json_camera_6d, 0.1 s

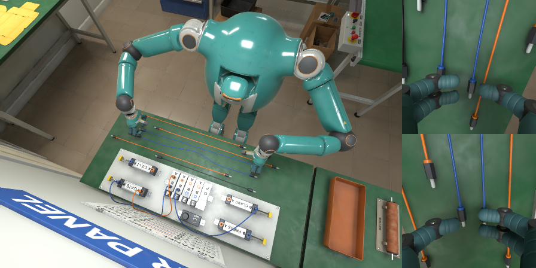R -325 -26 1019, 2 46 89, -40 82 -41, 22, tips 0 -20 129, 12 19 130, -12 19 130. L 262 144 917, 2 46 89, 22 -87 44, 22, tips 0 20 130, 12 -19 130, -12 -19 130. Base. Camera 955, -5 -39 -92
{"right": {"position": [-0.325, -0.026, 1.019], "rotation": [0.917, 0.345, -0.200, -0.398, 0.821, -0.410], "gripper": 0.022, "thumb": [0.000, -0.020, 0.129], "index": [0.012, 0.019, 0.130], "middle": [-0.012, 0.019, 0.130]}, "left": {"position": [0.262, 0.144, 0.917], "rotation": [-0.976, -0.181, 0.120, 0.216, -0.870, 0.443], "gripper": 0.022, "thumb": [0.000, 0.020, 0.130], "index": [0.012, -0.019, 0.130], "middle": [-0.012, -0.019, 0.130]}, "base": [0.000, 0.000, 0.000]}

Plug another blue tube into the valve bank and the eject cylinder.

{"right": {"position": [-0.325, -0.027, 1.043], "rotation": [0.935, 0.336, -0.111, -0.353, 0.862, -0.365], "gripper": 0.022, "thumb": [0.000, -0.020, 0.129], "index": [0.012, 0.020, 0.130], "middle": [-0.012, 0.020, 0.130]}, "left": {"position": [0.276, 0.150, 0.937], "rotation": [-0.960, -0.194, 0.201, 0.259, -0.887, 0.382], "gripper": 0.022, "thumb": [0.000, 0.021, 0.130], "index": [0.012, -0.020, 0.130], "middle": [-0.012, -0.019, 0.130]}, "base": [0.000, 0.000, 0.000]}
